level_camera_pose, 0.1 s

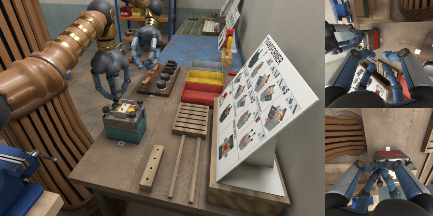R -183 385 636, 0 100 0, 47 0 -88, 6, tips 0 -12 176, 14 -3 177, 4 14 177, -15 6 177. L -86 337 818, -17 71 -68, -56 50 66, 35, tips 0 28 179, 27 0 179, 0 -28 179, -28 0 178. Base. Camera 542, 0 58 82, 100 0 0
R454596409500600500547500412006t500500500i500500500m500500500r500500500 L478584454483571432444550566035t500500500i500500500m500500500r500500500 B500500500

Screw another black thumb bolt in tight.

R454597409500600500526500403000t500505497i488503493m496488493r513494493 L478584454483571432444550566036i501500500
